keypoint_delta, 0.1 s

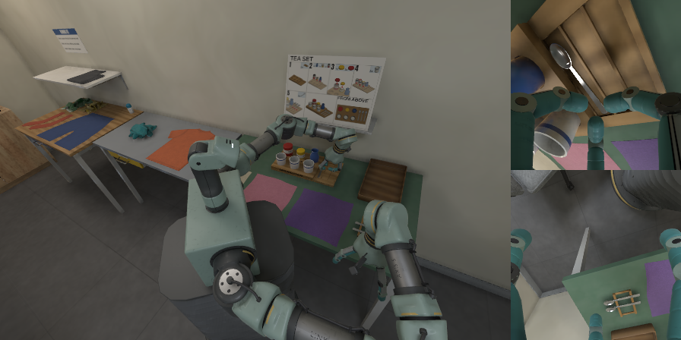R 238 695 312, 0 100 0, -18 0 98, 142, tips 0 -82 147, 71 41 147, -71 41 147. L 273 839 914, -26 94 22, 80 34 -49, 20, tips 0 18 132, 15 -9 133, -16 -9 133. Base. Camera 892, -8 66 75, 99 13 0

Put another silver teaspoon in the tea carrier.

R500500500 L510491469507503493506502507t500501501i501500500m500500500 B500500500
